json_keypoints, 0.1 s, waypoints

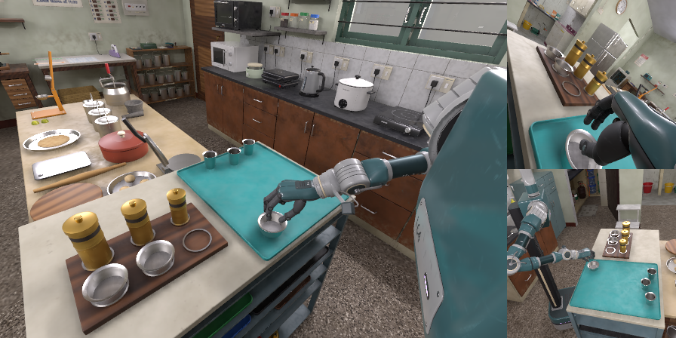R 333 -231 86, 36 15 -92, 87 32 39, 23, tips 15 28 124, 24 65 125, 6 66 126, -10 40 66, -22 39 59. Base. Camera 207 234 559, 33 -76 -56, -90 -43 5
{"arm": {"points": [290.2, -249.1, 196.9, 314.5, -238.0, 78.0, 351.3, -224.3, 94.4], "thumb": [14.9, 28.0, 124.4], "index": [24.2, 65.4, 125.0], "middle": [6.0, 65.8, 125.5], "ring": [-10.0, 40.4, 65.9], "little": [-21.7, 39.5, 59.4]}, "base": [0.0, 0.0, 0.000]}

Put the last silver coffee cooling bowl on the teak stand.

{"arm": {"points": [261.4, -277.2, 190.3, 285.5, -267.5, 71.2, 322.9, -255.6, 87.3], "thumb": [14.3, 27.8, 124.4], "middle": [6.9, 65.0, 125.5], "ring": [-10.0, 40.4, 65.3], "little": [-21.3, 39.4, 58.8]}}
